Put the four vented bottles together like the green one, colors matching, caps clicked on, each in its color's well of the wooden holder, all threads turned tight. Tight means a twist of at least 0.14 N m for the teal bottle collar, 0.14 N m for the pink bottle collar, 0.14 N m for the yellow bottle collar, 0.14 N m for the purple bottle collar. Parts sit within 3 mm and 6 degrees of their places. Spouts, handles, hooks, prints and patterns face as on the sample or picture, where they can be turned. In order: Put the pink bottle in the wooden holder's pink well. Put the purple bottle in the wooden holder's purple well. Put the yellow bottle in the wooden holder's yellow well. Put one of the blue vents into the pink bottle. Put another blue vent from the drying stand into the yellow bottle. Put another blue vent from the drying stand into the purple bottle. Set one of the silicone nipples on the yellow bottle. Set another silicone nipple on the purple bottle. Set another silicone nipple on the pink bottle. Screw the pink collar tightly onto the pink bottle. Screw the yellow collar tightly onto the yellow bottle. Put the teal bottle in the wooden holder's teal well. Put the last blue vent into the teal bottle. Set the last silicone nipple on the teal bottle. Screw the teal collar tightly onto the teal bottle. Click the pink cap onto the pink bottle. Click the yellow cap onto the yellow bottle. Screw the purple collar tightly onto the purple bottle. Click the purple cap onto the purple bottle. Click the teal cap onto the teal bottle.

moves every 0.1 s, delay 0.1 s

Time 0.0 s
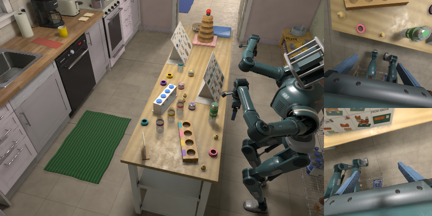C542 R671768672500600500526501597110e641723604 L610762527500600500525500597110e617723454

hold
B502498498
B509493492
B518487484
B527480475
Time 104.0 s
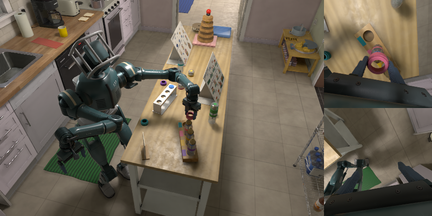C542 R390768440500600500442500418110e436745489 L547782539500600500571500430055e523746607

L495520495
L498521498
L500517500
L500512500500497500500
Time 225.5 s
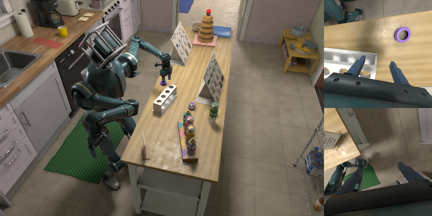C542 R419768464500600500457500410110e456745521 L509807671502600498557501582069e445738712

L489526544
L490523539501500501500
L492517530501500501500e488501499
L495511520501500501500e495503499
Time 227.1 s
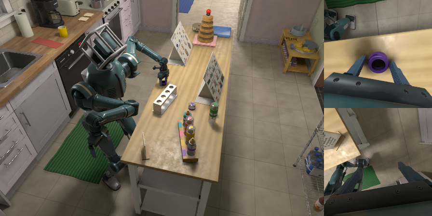C542 R419768464500600500457500410110e456744521 L504827690500600500557500582069e440740712

hold
L500499500500500500474
hold
hold
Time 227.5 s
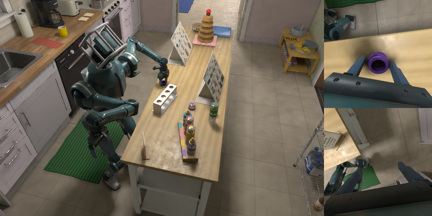C542 R419768464500600500457500410110e456744521 L504828690500600500557500582061e440740712

hold
hold
hold
L500498500
L500488500
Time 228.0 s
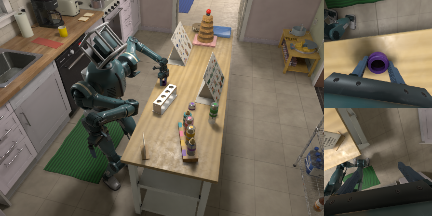C542 R419768464500600500457500410110e456744521 L504828690500600500557500582055e440740712

L500475500
L500462500e488492498
L500454500e488493497
L500454500e488493498
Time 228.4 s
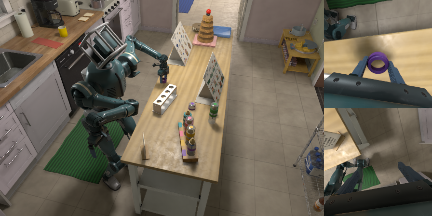C542 R419768464500600500457500410110e456745521 L504815690500600500557500582055e435736711

L500459500e493492498
L500470500e495495499
L500481500
L500490500
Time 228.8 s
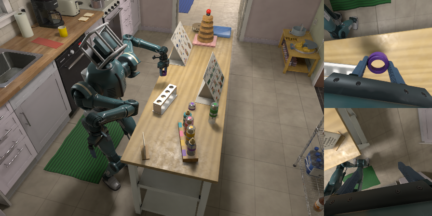C542 R419768464500600500457500410110e456744521 L504800690500600500557500582055e433734711

hold
hold
hold
B500500497
B500500489
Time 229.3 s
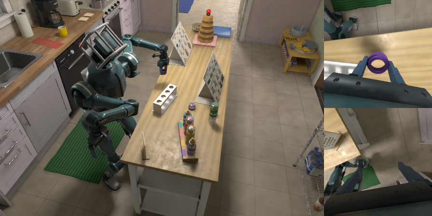C542 R419768464500600500457500410110e456744521 L504798690500600500557500582055e433734711

B500500476
B500500463
B500500452
B500500443
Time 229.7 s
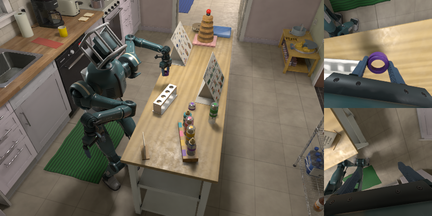C542 R408768463500600500450500413110e448744516 L512798681500600500563500577055e445734707

B499500435
B499500428
B500500425
B500500422
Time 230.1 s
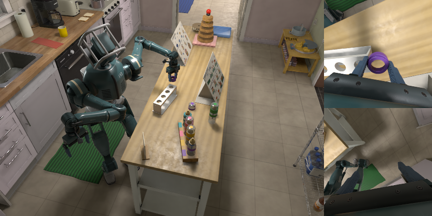C542 R378768466500600500431500427110e431744509 L529798654500600500579500561055e467734696

B500500423
L500500500 B499500426
B499500430
B500500436
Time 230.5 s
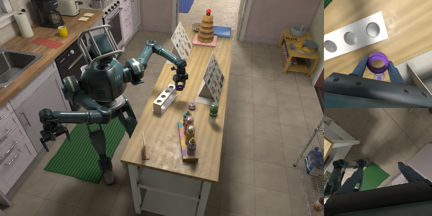C542 R353768473500600500418500442110e411744505 L538798628500600500590500544055e488734679

B500500444
B500500454
B500500466
B500500478
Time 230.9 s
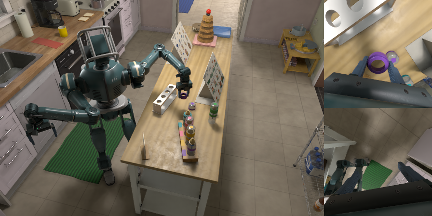C542 R334768482500600500410500456110e398744504 L542798607500600500596500529055e499734666

B500500490
hold
hold
hold
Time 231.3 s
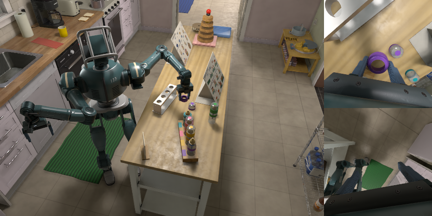C542 R331768484500600500409500458110e396744505 L542798603500600500596500527055e500734665

hold
L501493489
L501485477
L502477465
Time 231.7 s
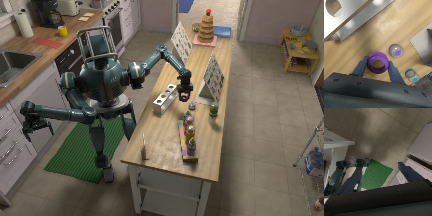C542 R331768484500600500409500458110e396744505 L542795598500600500596500527055e504733662

L502473459e532500476
L503471456e535502471
L503471454e535503468
L503475453e535503462
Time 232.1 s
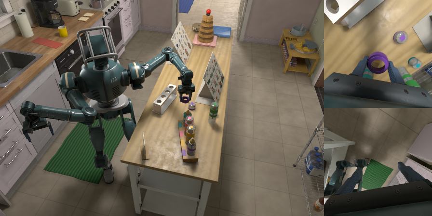C542 R331768484500600500409500458110e396744505 L543785582500600500596500527055e518734650

L502480452e533506460
L503486451e531507455
L503491448e529509450
L503495447
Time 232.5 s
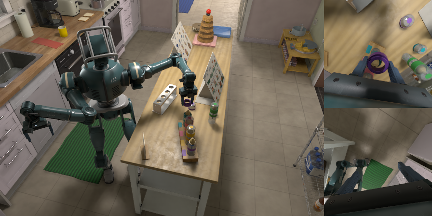C542 R331768484500600500409500458110e396744505 L544777561499600500596500527055e531737631

L503497447
L503499448
L503500448
L503500447
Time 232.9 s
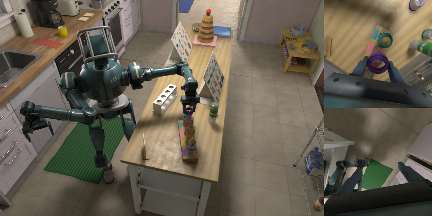C542 R331768484500600500409500458110e396744505 L545776536499600500596500527055e538741608

L503500446
L503501447
L503502448
L503505451
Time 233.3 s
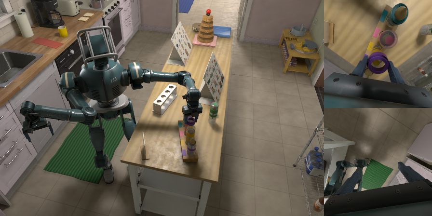C542 R331768484500600500409500458110e396744505 L546776515499600501596500527055e537743584

L503508457
L503510469
L502511483
L502507494
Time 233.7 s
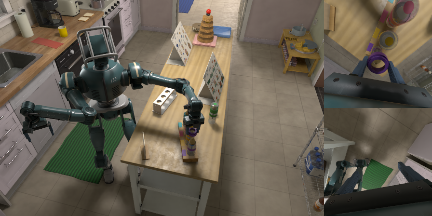C542 R331768484500600500409500458110e396744505 L546780499500600500596500527055e533744570

L501503499
hold
hold
hold
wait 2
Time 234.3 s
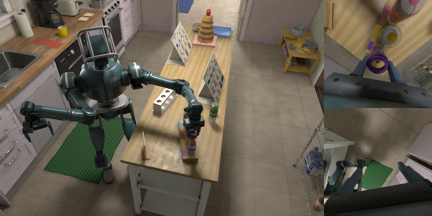C542 R331768484500600500409500458110e396744505 L547781499500600500596500526055e533745570

L501499500
hold
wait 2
L500508496
L501515492
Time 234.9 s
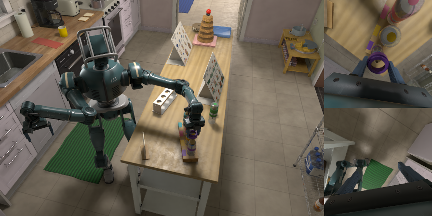C542 R331768484500600500409500458110e396744505 L547781498500600500596500527055e533745570

L501521494
L501521497
L501517500
L500512500500498500500
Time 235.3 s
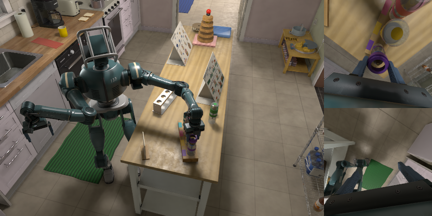C542 R331768484500600500409500458110e396744505 L547790496500600500596500526055e533748569

L500507500500487500500
L500503499500476500500
L500502500500470500500
L499502500500469500500
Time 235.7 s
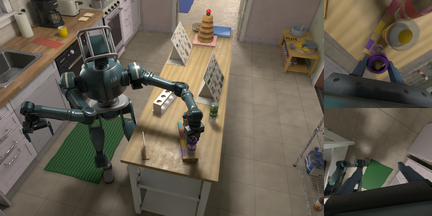C542 R331768484500600500409500458110e396744505 L547793496500600500584500554055e533749569

L500502500500469500500
L500502500500469500500
L500502500500469500500e501497501
L500501500500470500500
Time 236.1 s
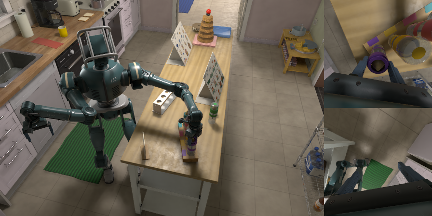C542 R331768484500600500409500458110e396744505 L547794496500600500556500583055e533749569

L500501500500470500500
L500502500500469500500
L500502500500469500500
L500502500500469500500
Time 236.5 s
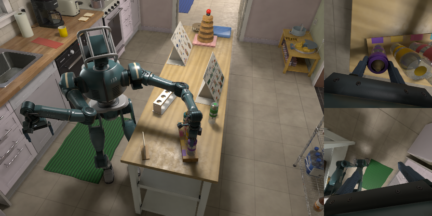C542 R331768484500600500409500458110e396744504 L547794496500600500508500600055e533749569

L500502500500469500500
L500502500500469501500
L500502500500469501500
L500502500500469500500
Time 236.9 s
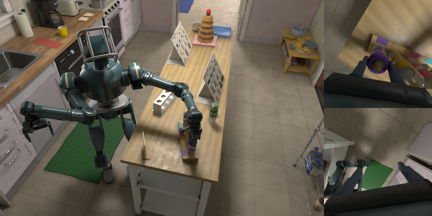C542 R331768484500600500409500458110e396744504 L547795496500600500468500595055e533750569

L500502500500469500500
L500502500500469500500
L500502501500469500500
L500503500500469500500
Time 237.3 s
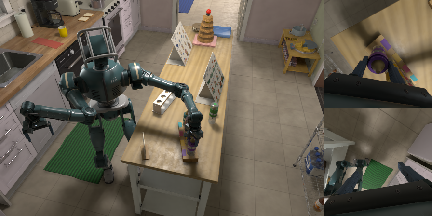C542 R331768484500600500409500458110e396744504 L547796496500600500426500567055e533751569

L500502500500469500500
L500502500500469500500
L500502500500469500500
L500502500500471500500
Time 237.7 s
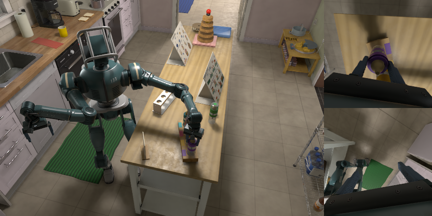C542 R331768484500600500409500458110e396744504 L547797496501600500404501526055e532752569

L499501500500482501500
hold
hold
L500502500500515500500
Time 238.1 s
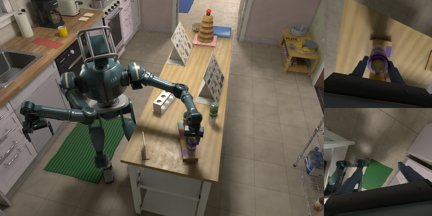C542 R331768484500600500409500458110e396744504 L547797496500600500401500511055e532752569

L500502500500531500500
L500502500500542501500
L500502500500549501500
L500502500500552500500
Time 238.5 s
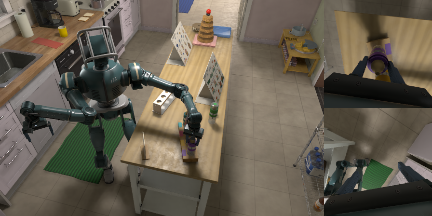C542 R331768484500600500409500458110e396744504 L547797496500600500422500562055e532752569

L500502500500553500500
L500502500500553501500
L500502500500554501500
L500502500500553500500
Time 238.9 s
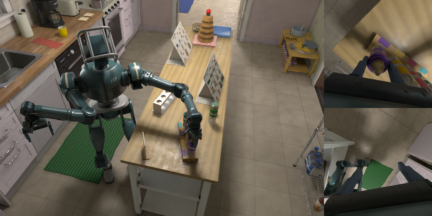C542 R331768484500600500409500458110e396744504 L547797496500600500477500597055e533751569

L500502500500553500500
L500502500500553500500
L500502500500553500500
L500502500500553500500
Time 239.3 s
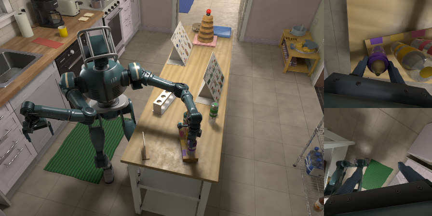C542 R331768484500600500409500458110e396744504 L547797496500600500560500580055e533750570

L500502500500553500500
L500502500500553500500
L500502500500553500500
L500502500500553500500
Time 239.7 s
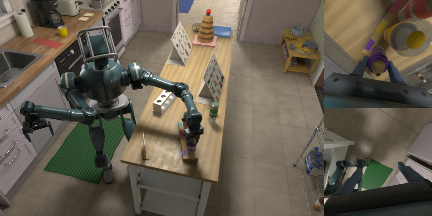C542 R331768484500600500409500458110e396744504 L547797496500600500597500525055e533750570

L500502500500553500500
L500502500500553500500
L501502500500553500500
L501502500500553500500
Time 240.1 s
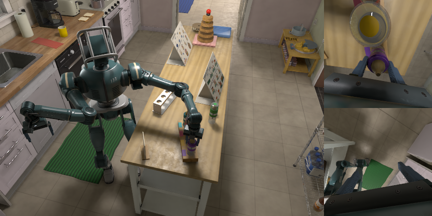C542 R331768484500600500409500458110e396744504 L547797496500600500587500451055e533749570

L500502500500553500500
L500502500500552499500
L500502500500553500500
L501502500500553500500
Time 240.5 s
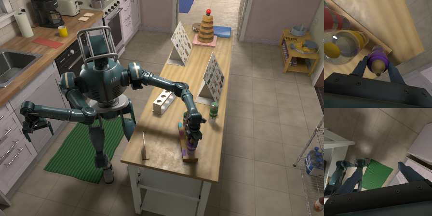C542 R331768484500600500409500458110e396744504 L547798496500600500520500402055e533749570

L501502500500554500500
L501502500499553500500
L501502500499553500500
L501502500500552499500
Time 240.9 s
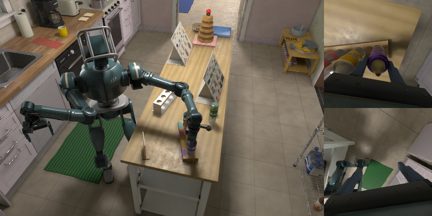C542 R331768484500600500409500458110e396744504 L547798496500600500454500411055e533749570

L500502500500551499500
L500502500500540500500
L501502500500527500500
L501501500500514500500
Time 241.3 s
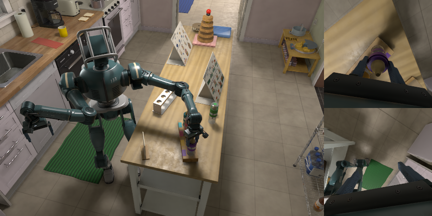C542 R331768484500600500409500458110e396744504 L547798496500600500410500456055e533748570

hold
hold
L500501500499500500510
L500501500500500500509
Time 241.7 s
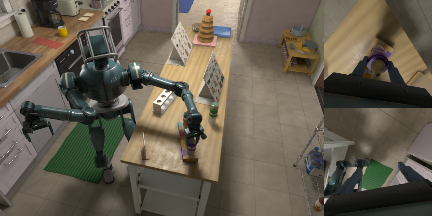C542 R331768484500600500409500458110e396744504 L547798496500600500407500464055e533748570

hold
hold
L500500500499498500500
L500500500499486500500
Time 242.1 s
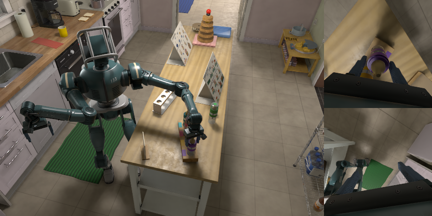C542 R331768484500600500409500458110e396744504 L547798496500600500407500463064e533748570

L500500500500472500500e500498501
L500499500500460500500
L500499500500453500500
L500499500500450500500
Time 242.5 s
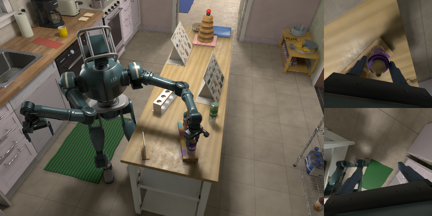C542 R331768484500600500409500458110e396744505 L547798496500600500440500420064e533748570

L500499499500450500500
L500499500500450500500
L500499500500450501500
L500500500500450501500
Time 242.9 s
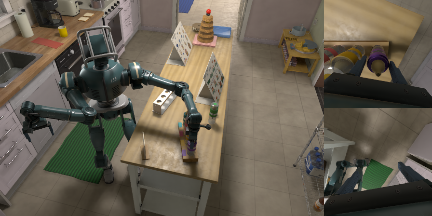C542 R331768484500600500409500458110e396744505 L547797496500600500500500400064e533749570

L500501500500449500500
L500500500500449500500
L500500500500450500500
L500500500500450500500
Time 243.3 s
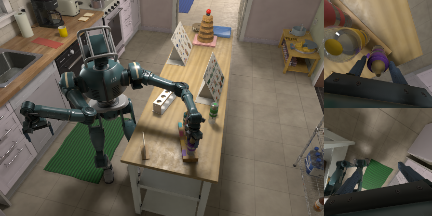C542 R331768484500600500409500458110e396744505 L547797496500600500568500427064e533749570

L500500500500449500500
L500500500500450500500
L500500500500450500500e500499501
L500500500500450500500
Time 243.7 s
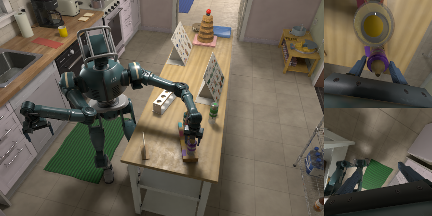C542 R331768484500600500409500458110e396744505 L547797496500600500600500492064e533750570

L500500500500449500500
L500500500500449501500
L500500500500451501500
L500500500500463500500
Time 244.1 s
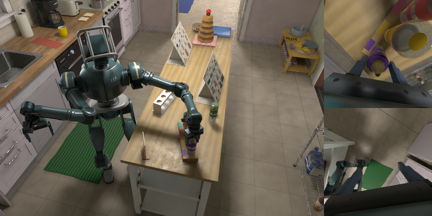C542 R331768484500600500409500458110e396744505 L547797496500600500578500562064e533750570

L500500500500475500500
L500500500500487500500
hold
hold
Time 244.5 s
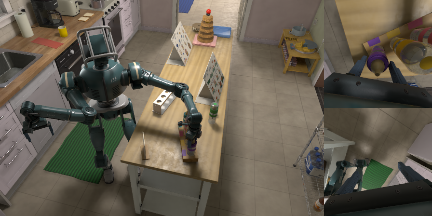C542 R331768484500600500409500458110e396744505 L547797496500600500554500584064e533751570

L500500500500500500480
hold
hold
hold
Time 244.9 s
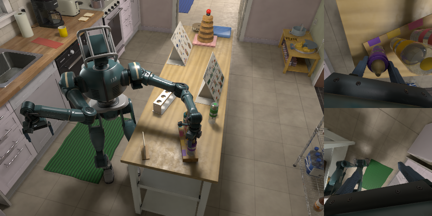C542 R331768484500600500409500458110e396744505 L547797496500600500554500584054e533751570

hold
L500501500
L500502500500503500500
L500503500500515500500
L500504500500529500500
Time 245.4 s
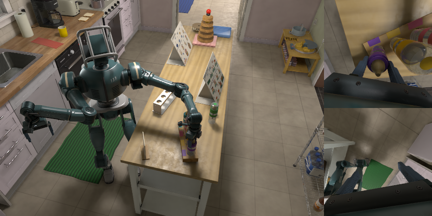C542 R331768484500600500409500458110e396744505 L547797496500600500561500579054e533751570

L500504500500541500500
L500505500500548500500
L500505500500551500500
L500506500500551500500
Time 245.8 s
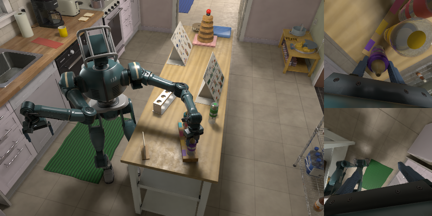C542 R331768485500600500409500458110e396744505 L547798496500600500597500525054e533750569

L501506500500551500500
L501507500500551500500
L501508500500551500500
L501508500500551500500
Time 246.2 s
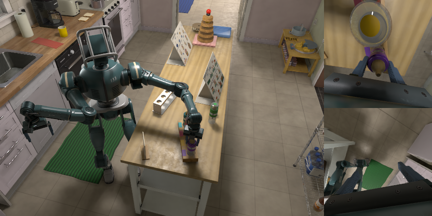C542 R331768485500600500409500458110e396744505 L547798496500600500588500453054e533750569

L501509500500552500500
L501509500500552500500
L501510500500552500500
L501510500500552500500
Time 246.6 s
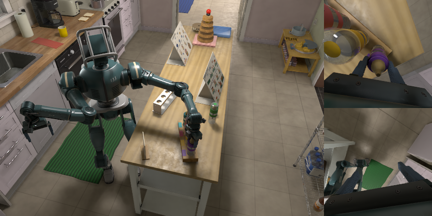C542 R331768485500600499409500458110e396744505 L547798496500600500523500403054e533749569

L501511500500552500500
L500512500500552500500
L500512500500552500500
L501513500500553500500
